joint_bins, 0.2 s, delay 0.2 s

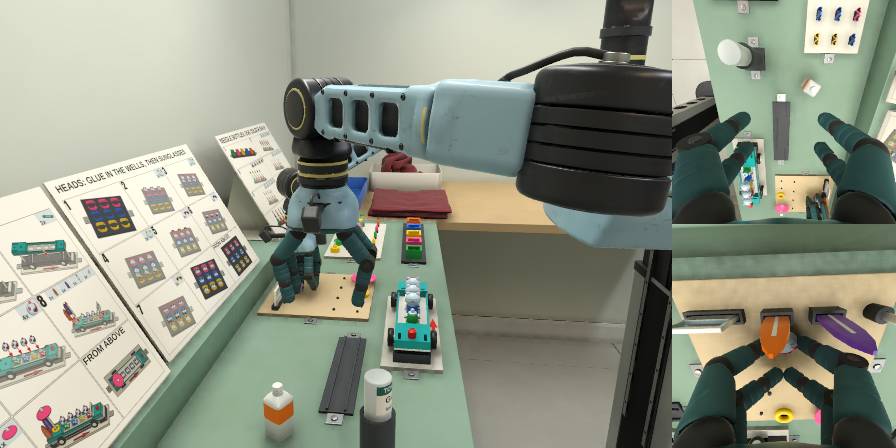R joints 91 15 -123 54 -66 68 -56, 574 -146 28, -7 0 -100, -1 -100 0, 21, tips 18 -18 131, 19 20 131, -19 7 127, -19 -9 127. L joints 103 61 -98 109 -83 91 48, 453 259 202, 0 0 -100, 100 2 0, 69, tips 19 43 131, 19 -43 131, -19 -43 131, -19 43 131. Torso joints 672. Base. Camera 345 814 450, 16 -95 -28, -99 -16 -1

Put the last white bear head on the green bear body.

134 134 129 140 127 128 124 16 128 126 129 128 130 129 128 129 128 128 126 129 128 128 128 128 128 128 128 159 128 128 128 128 128 128 128 128 128 128 128 128 128 128 128 128
